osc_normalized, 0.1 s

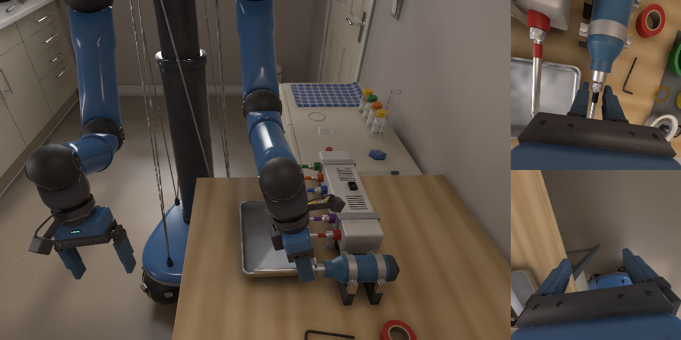R 653 -212 956, 21 13 -97, -21 -96 -18, 94. L 729 175 934, 20 23 -95, 97 -19 15, 27. Camera 1108 -26 1520, -76 19 -62, 23 97 1

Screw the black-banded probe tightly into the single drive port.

[0.001, 0.003, 0.000, 0.000, 0.000, 0.000, -1.00, -0.001, 0.003, -0.003, -0.033, -0.162, 0.000, 0.43]
